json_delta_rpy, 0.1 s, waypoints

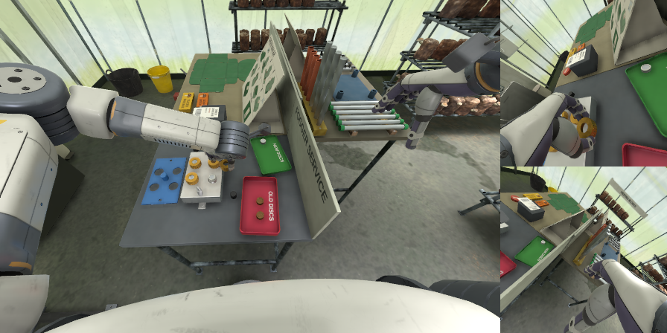R 398 -345 311, 0 0 -100, 100 0 0, 96, tips 15 -12 123, 21 106 124, 4 106 125, -13 107 122, -28 104 102. L 512 32 87, 0 -1 -100, -90 -44 0, 34, tips 15 -21 124, 23 -70 125, 6 -71 125, -10 -41 57, -22 -41 51. Base. Head -6 52. Camera 125 -8 555, 61 -6 -79, -10 -99 0

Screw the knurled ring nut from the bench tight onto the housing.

{"right": {"position": {"x": 0.3, "y": 0.3, "z": 0.2}}, "left": {"position": {"x": -14.2, "y": 22.1, "z": 4.6}, "rotation": {"roll": 0.1, "pitch": 0.4, "yaw": 5.3}, "grip": 0.20, "thumb": {"thumb_x": 1.2, "thumb_y": -21.8, "thumb_z": -5.0}, "index": {"index_x": -1.0, "index_y": 9.7, "index_z": -2.1}, "middle": {"middle_x": -0.2, "middle_y": 12.0, "middle_z": -4.0}, "ring": {"ring_x": -0.1, "ring_y": -0.2, "ring_z": -0.2}, "little": {"little_x": 0.3, "little_y": -0.2, "little_z": -0.3}}, "base": {"forward": 0.0, "left": 0.3, "turn_left": 0.0}, "head": {"pan": 0.3, "tilt": -0.1}}
